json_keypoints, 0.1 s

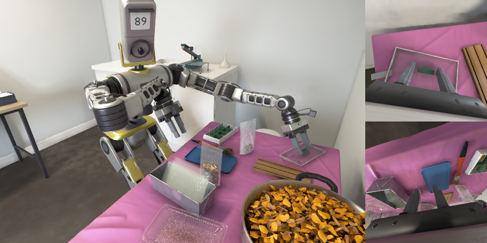R 323 -46 119, 50 6 -86, -13 99 0, 35. L 712 292 26, 55 -16 -82, -27 -96 0, 54. Base. Camera 845 -591 520, -62 66 -42, 74 67 -4
{"right": {"points": [263.3, -53.4, 222.7, 326.6, -72.9, 119.0, 319.7, -18.5, 119.0]}, "left": {"points": [646.6, 311.2, 124.5, 702.5, 256.7, 26.1, 722.4, 328.0, 25.8]}, "base": [0.0, 0.0, 0.000]}

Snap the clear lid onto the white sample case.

{"right": {"points": [263.4, -53.5, 222.6, 326.7, -73.0, 118.8, 319.8, -18.6, 118.9]}, "left": {"points": [646.6, 311.3, 124.5, 709.7, 282.8, 25.9, 715.1, 302.2, 25.9]}, "base": [0.1, 0.0, 0.000]}
